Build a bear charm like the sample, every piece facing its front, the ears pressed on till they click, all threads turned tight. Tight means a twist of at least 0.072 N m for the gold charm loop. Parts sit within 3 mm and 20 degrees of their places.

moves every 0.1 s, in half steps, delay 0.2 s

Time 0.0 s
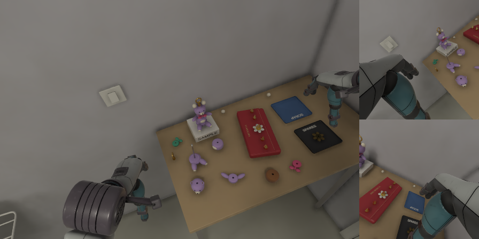C550 R594650375499600500485500599119t521486652i530630654m506630655e674676318 L448648311499600500515500401119t521514652i530370654m506370654e427655192

hold
B500502500
B500506501
B501511502
B502517502
B502522503
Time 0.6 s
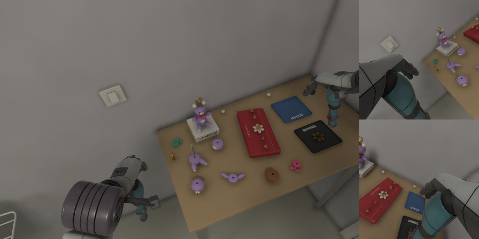C550 R592650375499600500485500599119t521486652i530630654m506630655e672676317 L447647310499600499515500401119t521514652i530370654m506370654e426655192

B502526503
B502530504
B502533504
B502535505
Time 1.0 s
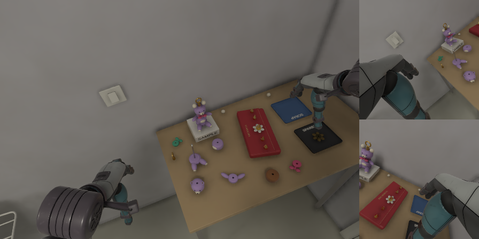C550 R580650374499600500484500599119t521486652i530630654m506630655e662676318 L435648308499600499516500401119t521514652i530370654m506370654e417655190

B502535505
B502535505
B503535504
B503534504
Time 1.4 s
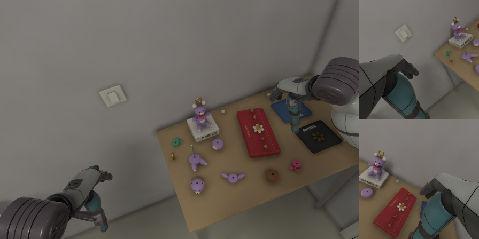C550 R562650373499600500483500598119t521486652i530630654m506630655e646676317 L418648304499600499518500402119t521514652i530370654m506370654e403655186

B502531504
B502527504
B502523503
B501519502
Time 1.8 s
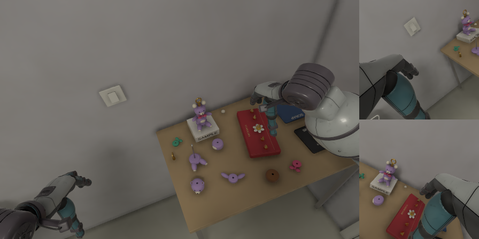C550 R545651371499600500482500598119t521486652i530630654m506630655e629676317 L402648301500600499519500402119t521514652i530370654m506370654e388655182

B501513502
B501508501
B501503498
B505499488
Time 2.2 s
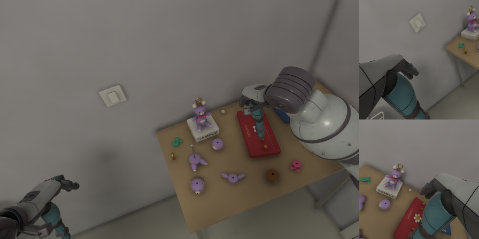C550 R536650370499600500481500598119t521486652i530630654m506630655e620676316 L394648299500600500519500402119t521514652i530370654m506370654e380655180

B511496472
B518494455
B524492443
B527491436
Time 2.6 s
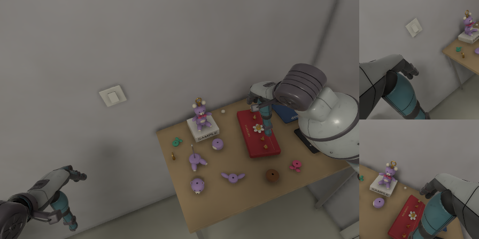C550 R547650373500600501487499599119t521486652i530630654m506630655e624676315 L401647310500600500514500401119t521514652i530370654m506370654e379655189

B527492434
B525492439
B520493449
B514495463
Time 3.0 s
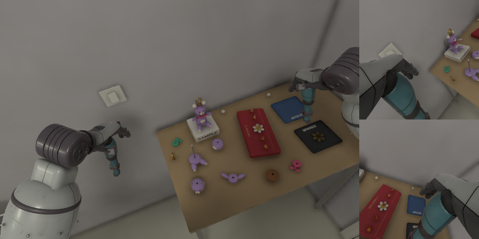C550 R585651383499600500506500600119t521486652i530630654m506630655e648676310 L429648349499600499494499400119t521514652i530370654m506370654e383655231

B508498479
hold
hold
hold
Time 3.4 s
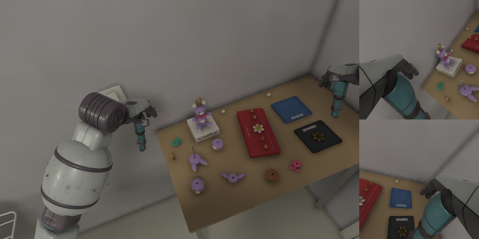C550 R604651384499600500515500599119t521486652i530630654m506630655e663676304 L446648365499600499485499401119t521514652i530370654m506370654e390655258

hold
hold
hold
hold
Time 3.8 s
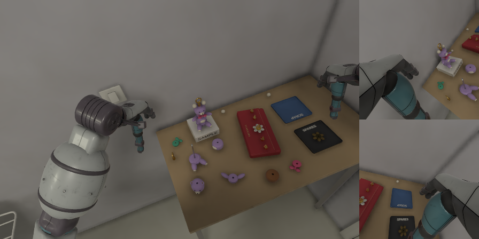C550 R603650383499600501515500599119t521486652i530630654m506630655e662676304 L444648364499600500485500401119t521514652i530370654m506370654e390655257

hold
hold
hold
R500492500 L502494500
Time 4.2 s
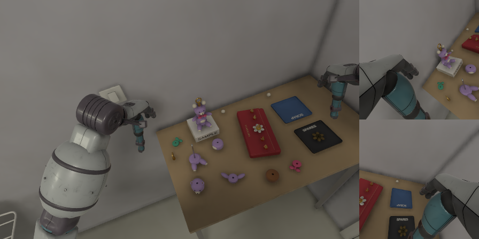C550 R603650383499600500515500599119t521486652i530630654m506630655e662676304 L445648364499600500485500401119t521514652i530370654m506370654e390655257

R500476500502500500500e490486499 L500478500502500500500e500482498
R500466500e484478493 L500468500e500470496
R500474498500500500500e483480491 L500474498500500500500e500470496
R500502498e489500491 L500498498e500486496
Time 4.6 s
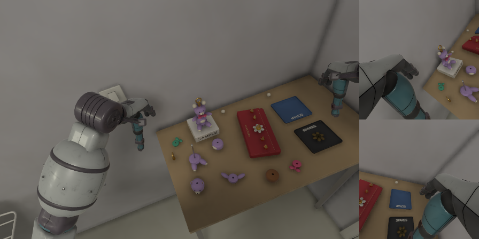C550 R603646383499600501515499599119t521486652i530630654m506630655e661675305 L445644365499600501485501401119t521514652i530370654m506370654e390654257

R500510502498500500500 L500508502498500500500e500498498
hold
R500498502
hold
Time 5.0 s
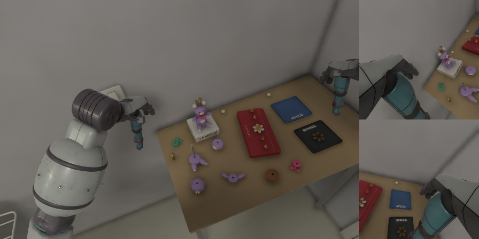C550 R603646383499600500515500599119t521486652i530630654m506630655e659673303 L445643364499600500485499401119t521514652i530370654m506370654e390650257

E501500
E517504
E545511
E576519
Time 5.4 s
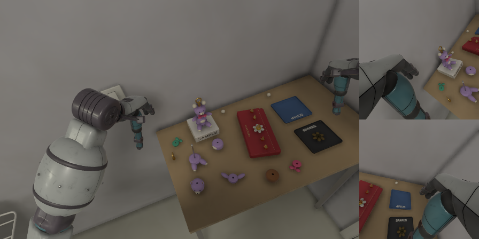C550 R603646383499600500515500599119t521486652i530630654m506630655e659673303 L445643364499600500485500401119t521514652i530370654m506370654e390650257

E595523
E594523
E572517
hold
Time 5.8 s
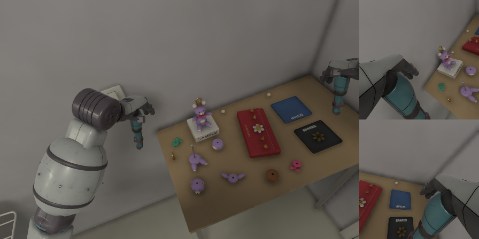C550 R603646383499600500515500599119t521486652i530630654m506630655e659673303 L445643364499600500485500401119t521514652i530370654m506370654e390650257

hold
hold
hold
hold
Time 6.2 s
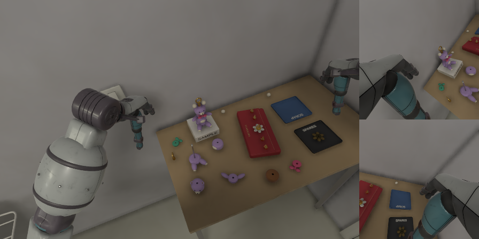C550 R603646383499600500515500599119t521486652i530630654m506630655e659673303 L445643364499600500485500401119t521514652i530370654m506370654e390650257

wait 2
R480516495500488500500e521492493 L520512510500508500500t500497501i500503501m500503500
R458534491500476500500e544482483 L542528518500518500500t500494501i500507501m500507500
R442550487500466500500e556474481 L563540526500526500500t500490501i500510501m500510500
R428558483500458500500e543484481 L577548533501532498500t500489501i500510500m500511500
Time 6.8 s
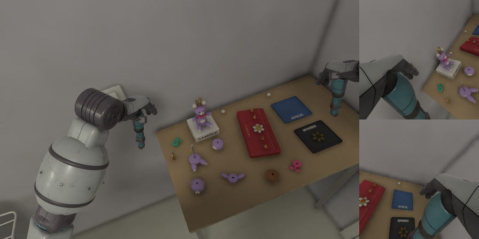C550 R600648382500600500509500600119t521486652i530630654m506630655e661672302 L448645366499600500481499402119t521512652i530372654m506371654e390649257

R421566479499452502500e514512480 L585554537501534498500t500489500i500510500m500511500e507486541
R417568480498450504500 L585554539501534498500t500489500i500510500m500511500e519510553
R415570479499450502500 L587556540501536498500t500490500i500510500m500511500e536542564
R412570480499450502500 L591558542502536496500t500494500i500503500m500505500e549564568
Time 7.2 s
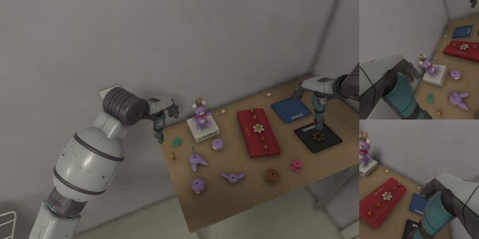C550 R584661379501600500477500597119t521486652i530630654m506630655e668669299 L464656372498600499459499409093t522499654i530386655m506385654e390644264

R410570479501448503500 L594558541502536496500t500491500i500504500m500503500e559570571
R413572478501448503500 L593558538501538498500t500501500i500500499e564568569
R413568478499450502500 L590556539503538499500t500499500i500504500m500504500e565560567
R413564478499450502500 L586556537503536499500t500497500m500502500e568554562
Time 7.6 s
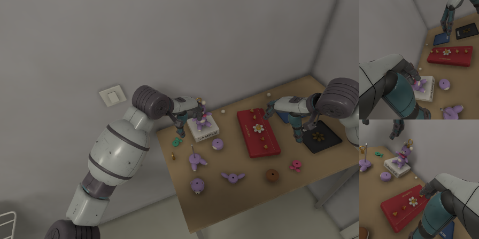C550 R565676374501600500443500582119t521486652i530630654m506630655e663676297 L483668381500600499435499424076t522489653i530393655m506392654e400655279

R418556480499452502500 L577564533501530498500t501479498i500513500m500507499
R424540483501456503500 L564566529501526498500t500499500i500502500m500502500
R435532484499462502500 L542574518500518500500t500503500
R447522485499470502500 L521574508502508501500
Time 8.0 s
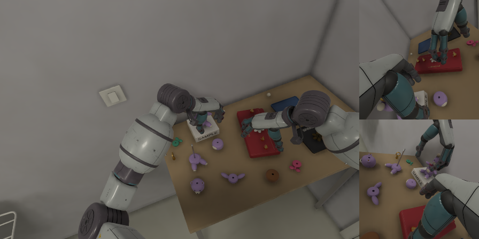C550 R548689370501600501417501556119t521486652i530630654m506630655e655681299 L501682389500600500418500443060t522479653i530401655m506397654e415667293

R469512491499482502500 L508568502503502499500
L501558498
L500532500
L500512500
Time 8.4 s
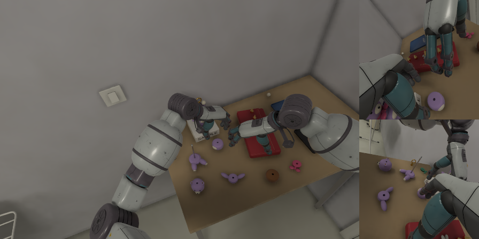C550 R538693368501600500408501540119t521486652i530630654m506630655e649682302 L506697391500600500415500448069t522487653i530397655m506397654e420674293

hold
hold
L501514485t500499500i500501500m500501500
L503528470t500495500i500505500m500505500
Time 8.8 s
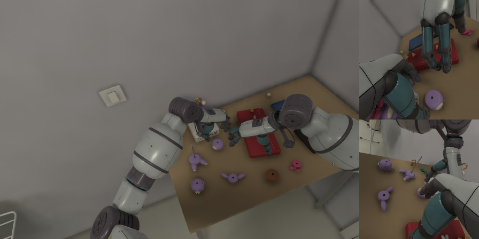C550 R538693368500600500408500540119t521486652i530630654m506630655e649682301 L506700391500600500415500448069t522487653i530397655m506397654e420676292

L502536472
L502536483i500505500m500505500
L500534491t500496500i500505500m500505500
L499528497t500496500i500505500m500505500
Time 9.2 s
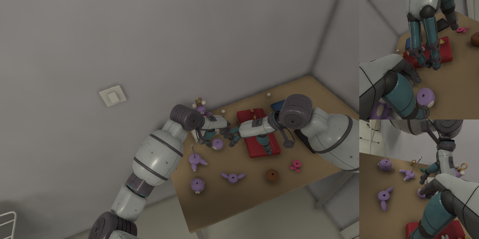C550 R538693368500600500408500540119t521486652i530630654m506630655e649682301 L506706386500600500415500448061t522483653i530401655m506401654e419677288

L500522500i500505500m500505500
L500516500t499496500i500505500m500505500
L500508500t499496500i500505500m500505500
Lt500496500i500505500m500505500
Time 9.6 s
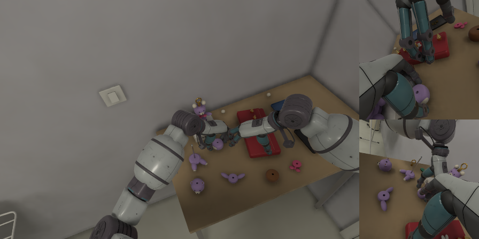C550 R538693368500600500408500540119t521486652i530630654m506630655e649682301 L506712386500600500415500448051t522479653i530407655m506407654e418679285

Lt500501500i500501500m500501500
Lt501493499i500504499m500501499
Lt501486498i500507499m500503499
Lt501480496i500511497m500505498
Lt501482497i500511498
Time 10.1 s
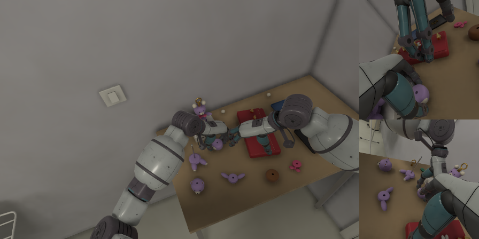C550 R538693368500600500408500540119t521486652i530630654m506630655e649682301 L506713386500600500415500448046t521478653i530411655m506410654e419679285

Lt501482497i500513498m500507499
hold
hold
L500470500i499512497m500507498
L496438498500496500500
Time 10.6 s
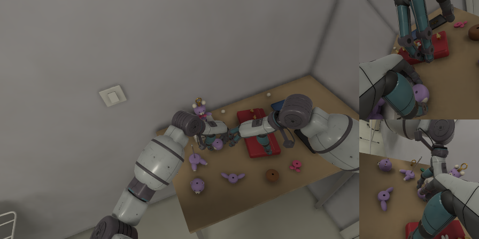C550 R538693368500600500408500540119t521486652i530630654m506630655e649682301 L506713386500600500415500448044t521476653i530411655m506411655e419679285

L482418491500478500500
L468416480497460501500
L459420474498448499500
L457428475500444500500
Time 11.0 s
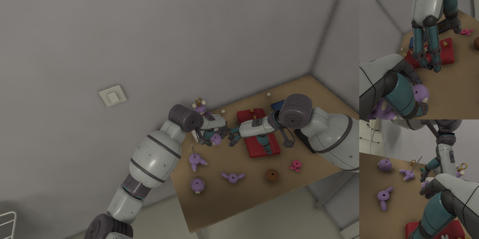C550 R538693368500600500408500540119t521486652i530630654m506630655e649682301 L504699384500600500421500438044t521476653i530411655m506411654e416676286

L455434474500444500500
L456434476500444500500
L457434475500442500500
L457434475497442501500
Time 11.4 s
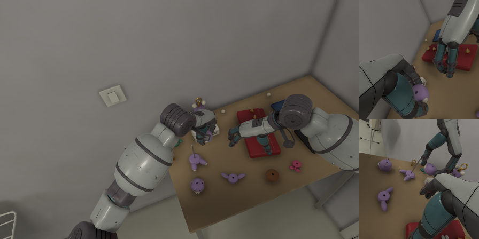C550 R538693368500600500408500540119t521486652i530630654m506630655e649682301 L494683378500600500453500412044t521476653i530411655m506411654e407669279

L456438476497444501500
L458450477499446502500
L467486482499458502500
L477520487499472502500
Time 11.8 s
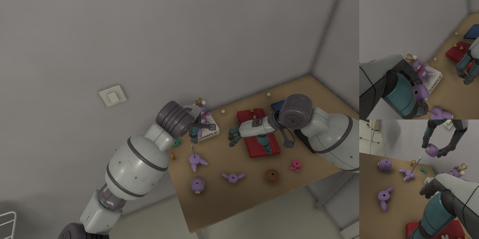C550 R538693368500600500408500540119t521486652i530630654m506630655e649682301 L484669373501600500495500400044t521476653i530411655m506411654e404663278

L487544494497484501500
L496548498
L502534501
hold
